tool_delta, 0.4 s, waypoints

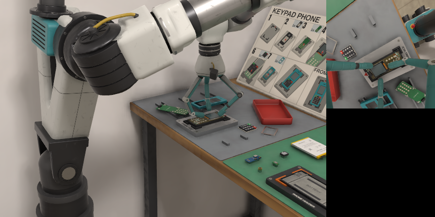R 134 529 1156, 5 100 0, -88 4 47, 45, tips 0 -29 167, 25 14 167, -25 14 167. Camera 537, 0 39 92, 100 1 0

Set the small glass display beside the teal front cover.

R500500509500500498499t500499500i500500500m500500500
